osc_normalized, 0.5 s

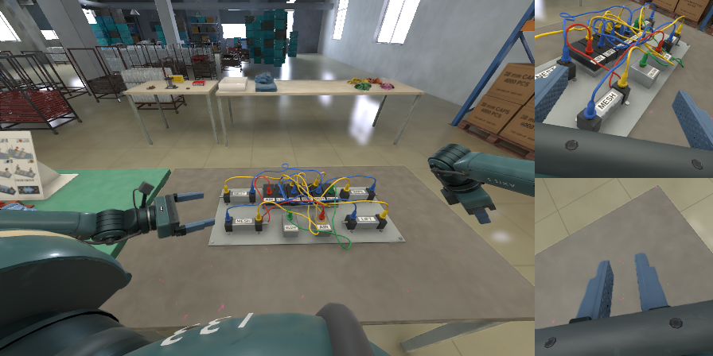R 596 -414 203, 1 -71 -70, -100 -3 1, 24. L 378 315 191, 73 -63 -25, -65 -76 0, 108. Base. Head 19 39. Camera 110 28 585, 73 26 -63, 33 -94 0

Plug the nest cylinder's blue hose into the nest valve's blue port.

[0.000, 0.000, 0.000, 0.000, 0.000, 0.000, 0.56, -0.019, 0.018, -0.008, -0.004, -0.003, -0.013, -0.96, 0.000, 0.000, 0.000, 0.000, 0.000]
